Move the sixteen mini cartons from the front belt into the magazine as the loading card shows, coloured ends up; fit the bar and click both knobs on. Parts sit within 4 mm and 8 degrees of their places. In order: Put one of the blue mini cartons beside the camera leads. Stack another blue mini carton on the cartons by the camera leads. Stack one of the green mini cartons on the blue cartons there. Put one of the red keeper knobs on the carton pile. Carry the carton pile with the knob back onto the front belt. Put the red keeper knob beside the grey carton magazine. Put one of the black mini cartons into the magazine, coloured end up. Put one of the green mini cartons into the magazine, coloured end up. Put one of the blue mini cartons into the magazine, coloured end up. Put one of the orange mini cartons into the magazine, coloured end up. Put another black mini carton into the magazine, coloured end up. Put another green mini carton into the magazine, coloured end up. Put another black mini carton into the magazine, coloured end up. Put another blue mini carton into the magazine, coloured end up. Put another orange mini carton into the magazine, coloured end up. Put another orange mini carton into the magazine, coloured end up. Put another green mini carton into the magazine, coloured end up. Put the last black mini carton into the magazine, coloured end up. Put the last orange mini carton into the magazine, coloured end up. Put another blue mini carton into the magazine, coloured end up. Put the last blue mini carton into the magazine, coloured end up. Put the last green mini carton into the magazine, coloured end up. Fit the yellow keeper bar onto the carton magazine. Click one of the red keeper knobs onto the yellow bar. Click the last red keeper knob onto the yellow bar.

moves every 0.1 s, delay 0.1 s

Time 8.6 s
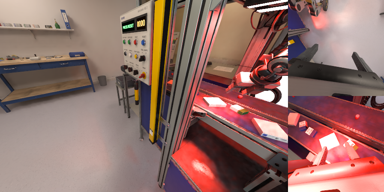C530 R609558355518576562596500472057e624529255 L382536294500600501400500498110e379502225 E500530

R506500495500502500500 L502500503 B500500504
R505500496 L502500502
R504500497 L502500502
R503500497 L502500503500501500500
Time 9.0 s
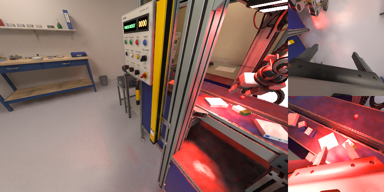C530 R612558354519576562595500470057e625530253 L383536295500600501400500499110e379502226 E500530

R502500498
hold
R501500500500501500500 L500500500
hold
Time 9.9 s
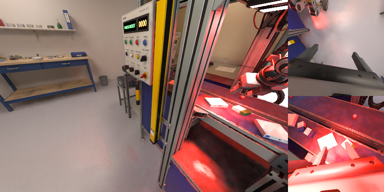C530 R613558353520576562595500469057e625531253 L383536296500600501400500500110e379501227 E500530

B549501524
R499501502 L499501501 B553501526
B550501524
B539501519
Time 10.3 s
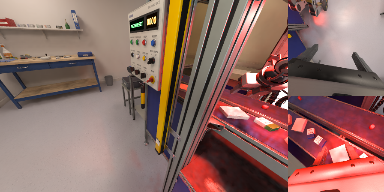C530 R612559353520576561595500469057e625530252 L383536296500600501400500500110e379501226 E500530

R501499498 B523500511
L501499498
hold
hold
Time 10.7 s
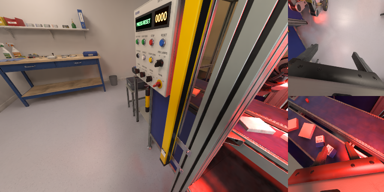C530 R613559353520577561595500469057e626530252 L383536296500600500400500500110e379501226 E500530

hold
hold
hold
E499500
E486498
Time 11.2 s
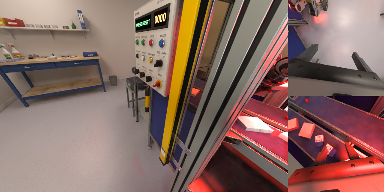C530 R613558353520576561595500469057e625531252 L383536296500600501400500500110e379501227 E500530

E461495
E428490
E396486
E370483
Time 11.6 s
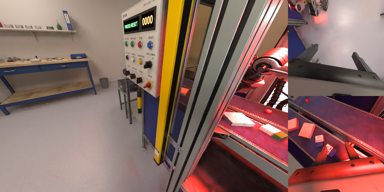C529 R596559366512576563598500482057e622531269 L376536280500600501401500487110e381501211 E492529

E354481
E349480
E356481
E375483
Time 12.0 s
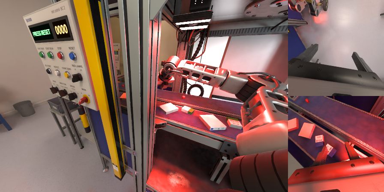C525 R505560397475576559592500539057e580532330 L368538204500600500425500434110e411503149 E459525

E403487
E439492
hold
hold
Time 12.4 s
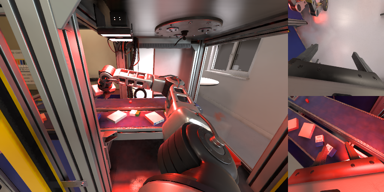C521 R429562382451576542565500576057e526534356 L394539148499600500462500407110e456504118 E432521

hold
hold
hold
hold
R490503501499501495500
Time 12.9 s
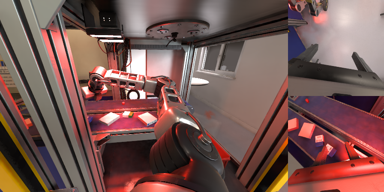C521 R422562379449576540561500579057e521534357 L397539144499600500466500406110e461504117 E430521

R477506501497502490500
R463509496494502486500
R456510491492503485500
R452508481489502487500
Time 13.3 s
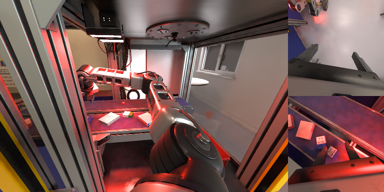C521 R411565378463586536563495577057e507529356 L397539144499600500466500406110e461504117 E430521

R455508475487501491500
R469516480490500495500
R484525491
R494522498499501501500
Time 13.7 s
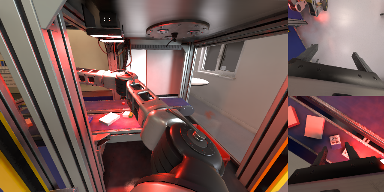C521 R395570370474594522564499577057e481526347 L397539144499600500466500406110e461504117 E430521

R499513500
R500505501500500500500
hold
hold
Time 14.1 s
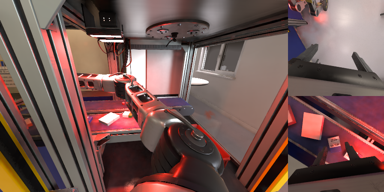C521 R394576370474594522564500577057e480529347 L397539144499600500466500406110e461504117 E430521

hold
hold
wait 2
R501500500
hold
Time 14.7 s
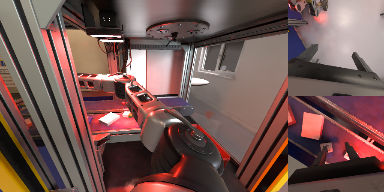C521 R394575370474594522564500577057e480529347 L397539144499600500466500406110e461504117 E430521

hold
hold
R498498499500489502500
R497495497500476504500
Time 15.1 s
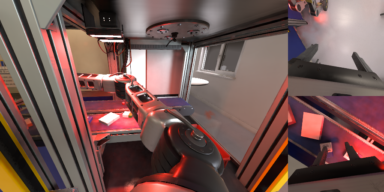C521 R395575370473594522563500578057e480529347 L397539144499600500466500406110e461504117 E430521

R497493494499464506500
R496492491499455507500
R496491491500450508500
R497490491500448508517
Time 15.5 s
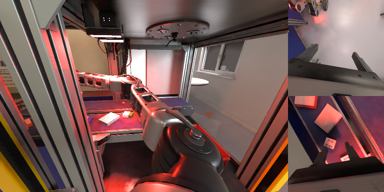C521 R393572367458591501511504599057e485531350 L397539144499600500466500406110e461504117 E430521

R499491491500450508500
R499492491500452508500
R499500491500460506500
R498513492500471504500
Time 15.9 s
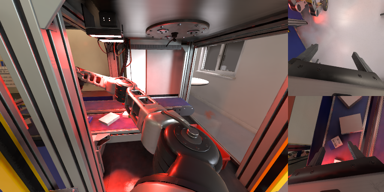C521 R392569363459586470444502582074e480534348 L397539144499600500466500406110e461504117 E430521

R498519495500483503500
R498516498
R499509499
hold
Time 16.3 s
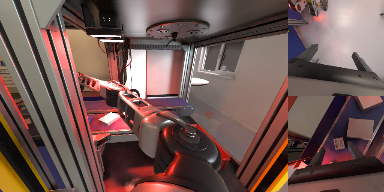C521 R392575361463584461427500569074e472537343 L397539144499600500466500406110e461504117 E430521

hold
R500501500
R498507498
R497514497
R496519496
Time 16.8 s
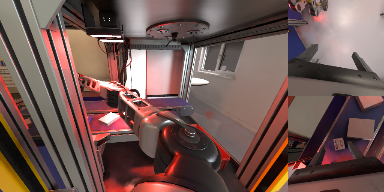C521 R391577361463585462428500569074e472538344 L397539144499600500466500406110e461504117 E430521

R495519495
R496517495
R496513496
R498508498500500499500
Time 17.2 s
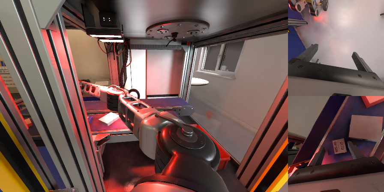C521 R390584359463585462428500569074e472542343 L397539144499600500466500406110e461504117 E430521

hold
hold
R500499500500500500481
hold
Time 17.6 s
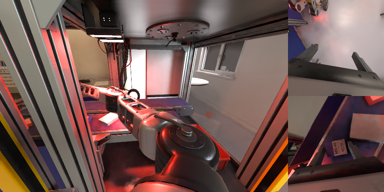C521 R389586358464585462428500569074e471543343 L397539144499600500466500406110e461504117 E430521

R500500500
R500500500500500500492
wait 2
R501487501
R505476502500499500504
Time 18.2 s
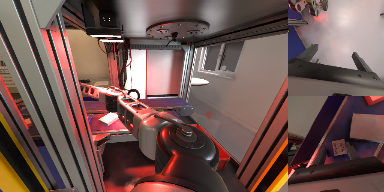C521 R389586358464585461428500569059e471543343 L397539144499600500466500406110e461504117 E430521

R522475507500494500500
R541483513500490500500
R553489518500488500500e541495523
R557492518500487500500e542496520
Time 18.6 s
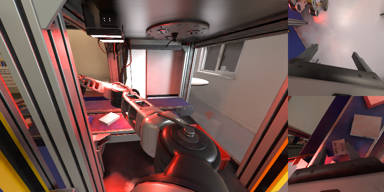C521 R398577362467585459423500563059e478539347 L397539144499600500466500406110e461504117 E430521

R558494517499486500500e540498515
R559495518499487500500
R560496518500488499500
R560496518500488499500
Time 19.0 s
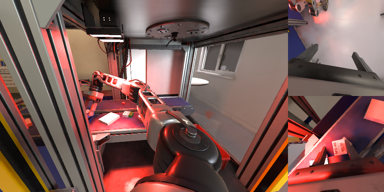C521 R422574369474585454412500548059e495538354 L397539144499600500466500406110e461504117 E430521

R559497518500488500500
R559498518500489500500
R559499518500490499500
R557499516499490499500
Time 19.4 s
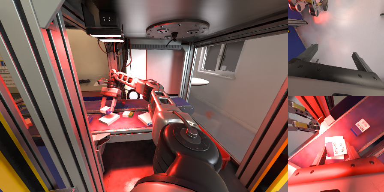C521 R447573377482585450406499533059e510539357 L397539144499600500466500406110e461504117 E430521

R548501514499492500500
R539502511500494500500e519494498
R531505509500495499500e515489497
R519510505e510495499
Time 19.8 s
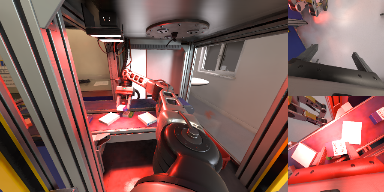C521 R468573383488585448402500521059e521539357 L397539144499600500466500406110e461504117 E430521

R508515503e504502500
R501511501e502502499
R499504500
R500500500501499500500
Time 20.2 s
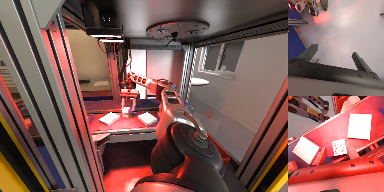C521 R473578384490585448402500519059e523538357 L397539144499600500466500406110e461504116 E430521

R500500500
R500500500500500500500
R500501500
R500507500
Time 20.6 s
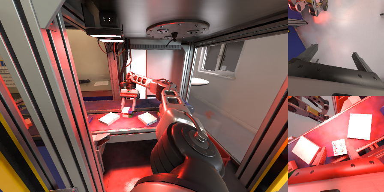C521 R473578384490585448402500518059e523538357 L397539144499600500466500406110e461504117 E430521

R499512499
R500509499
R500503500
hold
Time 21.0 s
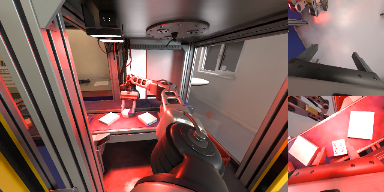C521 R473581384491585448402500518059e524538357 L397539144499600500466500406110e461504117 E430521

hold
R500500500500500500514
hold
hold
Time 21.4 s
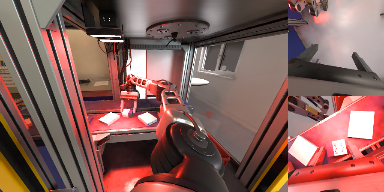C521 R473582384490585448402500519073e524539357 L397539144499600500466500406110e461504117 E430521

hold
R500497501
R501487503
R498476506501501501500
R487468510504506502500
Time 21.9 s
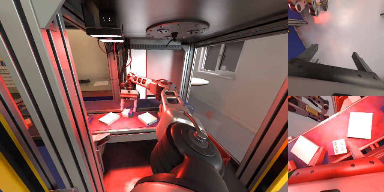C521 R473578385490585448402500519073e523538357 L397539144499600500466500406110e461504117 E430521

R472467513508512504500
R453474512512520507500
R440482510513525510483
R435482504510527513500
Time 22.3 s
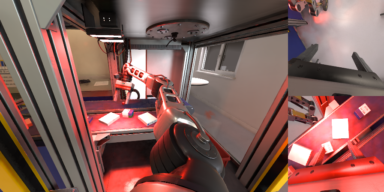C521 R459566390474589464409489539072e519534357 L397539144499600500466500406110e461504117 E430521

R435479498505528515500
R437479488498529515500e500497500
R443486479491529511500e497496500
R459507471483531498500e491496500
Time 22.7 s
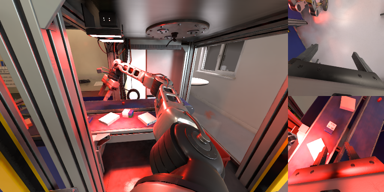C521 R432558388446583484435472571056e518533357 L397539144499600500466500406110e461504117 E430521

R475525467479532485500
R483523469485532478500
R484510474494530477500
R484498482500523485500
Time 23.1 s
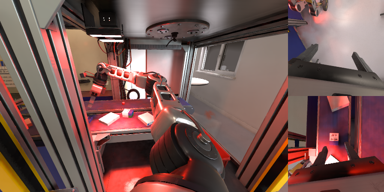C521 R421564375458590487472501596056e511530356 L397539144499600500466500406110e461504116 E430521

R486494490503515494500
R493495496502507498500
R497498499501502500500
hold
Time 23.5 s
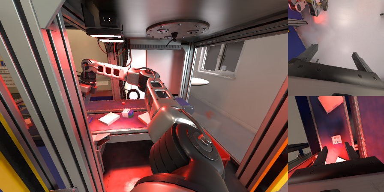C521 R416563371466594497491500600056e503525354 L397539144499600500466500406110e461504117 E430521

hold
R500510500500500500504
R500520500
R499526500
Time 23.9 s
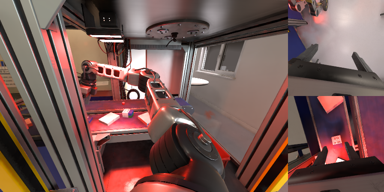C521 R416565371466594497491500600060e503526355 L397539144499600500466500406110e461504117 E430521

R498525500500500500497
R498518500
R499511500
hold
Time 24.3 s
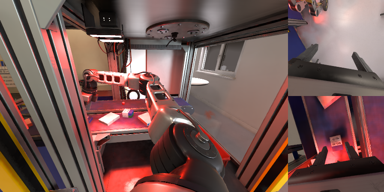C521 R415574371466594497491500600057e504529355 L397539144499600500466500406110e461504117 E430521

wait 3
R500500500
hold
hold
R499508500
R497515499
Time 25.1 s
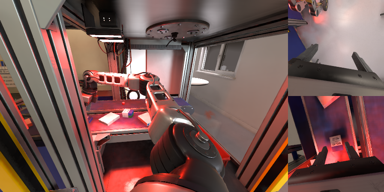C521 R415575371466594497491500600057e504529355 L397539144499600500466500406110e461504117 E430521

R496520499
R496520499500499500500
R497518500
R497515500e497499499
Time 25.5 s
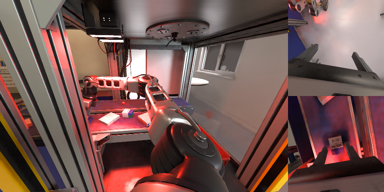C521 R414582371466594497491500600057e503532356 L397539144499600500466500406110e461504117 E430521

R498508500e498497499
R499502500e499500500
hold
R501501500500500500481
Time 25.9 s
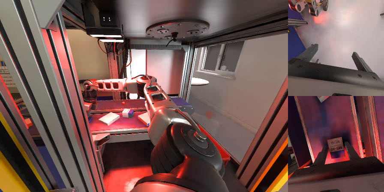C521 R413586371466594497490500600057e502532355 L397539144499600500466500406110e461504117 E430521

R500499500
hold
hold
hold
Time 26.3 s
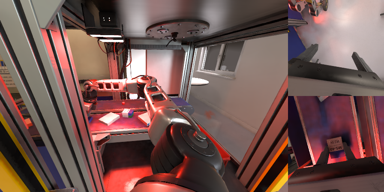C521 R413586371466594497490500600043e502532355 L397539144499600500466500406110e461504117 E430521

R500500500500500500492
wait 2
R500487500
R504475501
R520472507500502500500
R540478513500505499500
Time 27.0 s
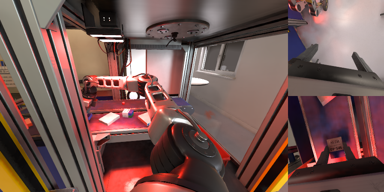C521 R415580371466594497491500600043e503530355 L397539144499600500466500406110e461504117 E430521

R553484516499506500500
R557488515499507500500
R558491514500508500500
R559492513500509499500
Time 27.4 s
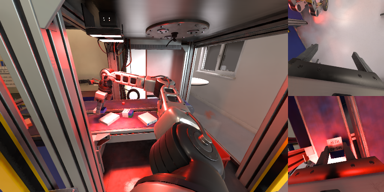C521 R437573378465594500500500600043e521534357 L397539144499600500466500406110e461504117 E430521

R560493513500509499500
R560494512500508499500
R556496511499508499500
R549499510499507499500e526522488
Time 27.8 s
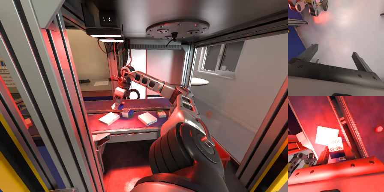C521 R462570383466594505513500599043e540544353 L397539144499600500466500406110e461504117 E430521

R531507506500505499500e517517491
R513515502e510511494
R503512501
hold
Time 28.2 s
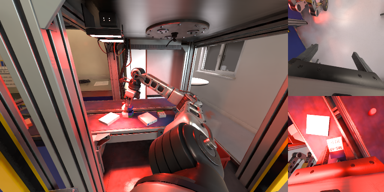C521 R473574385467594506519500598043e548551349 L397539144499600500466500406110e461504117 E430521

R500500500
hold
R500501500
R500507500
R500513500
R500510500
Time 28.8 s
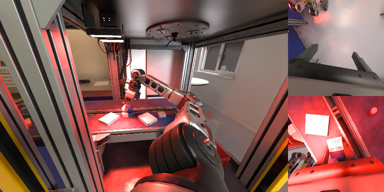C521 R473575385467594506519500598043e549552349 L397539144499600500466500406110e461504117 E430521

hold
R500500500500500501500
hold
hold
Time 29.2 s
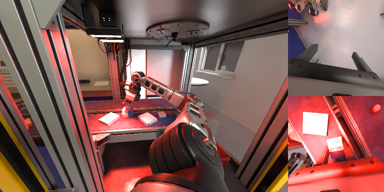C521 R473578385466594506519500598043e550552348 L397539144499600500466500406110e461504117 E430521

R500500500500500500515
hold
hold
hold
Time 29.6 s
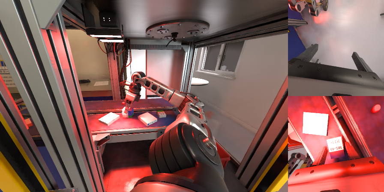C521 R473578385466594506519500598058e550552348 L397539144499600500466500406110e461504117 E430521

R500497500
R502485500
R505473500500502500500
R513471502501512500500
R524477505502524500500
